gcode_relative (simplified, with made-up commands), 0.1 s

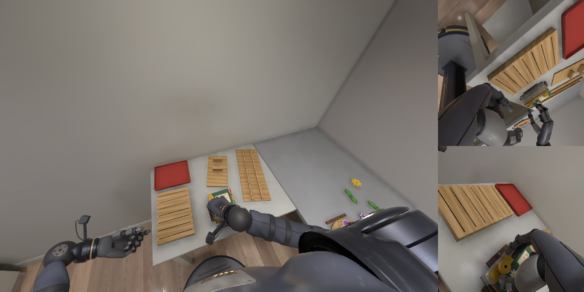R 333 -81 87, 0 -1 -100, 94 35 0, 36, tips 15 22 124, 24 72 125, 7 73 125, -10 41 66, -21 39 60. L 345 201 152, 0 -99 17, 0 17 99, 19, tips 15 -23 124, 15 -71 125, 7 -43 74, -10 -40 66, -21 -39 59. Base. Camera 125 -25 771, 64 -21 -74, -31 -95 0

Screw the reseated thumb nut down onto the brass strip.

T1 G91 G1 X0.0 Y0.0 Z0.0 A0.1 B0.2 C10.2 S35.6
T2 G91 G1 X0.0 Y0.0 Z0.0 A0.0 B0.0 C0.0 S18.7
